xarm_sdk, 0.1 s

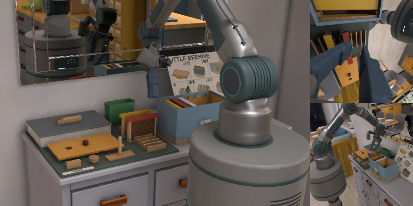R 531 12 190, -43 15 -89, -84 30 46, 23. Base. Camera -911 869 748, 81 -48 -33, -50 -86 3
arm.set_servo_cartesian([530.9, 12.1, 189.6, 152.8, -0.4, -109.6])
arm.set_gripper_position(216)
base.move(0.0, 0.0, 0.0)

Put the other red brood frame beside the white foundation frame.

arm.set_servo_cartesian([531.8, 32.3, 179.1, 152.8, -0.4, -100.2])
base.move(0.1, 0.2, 0.0)
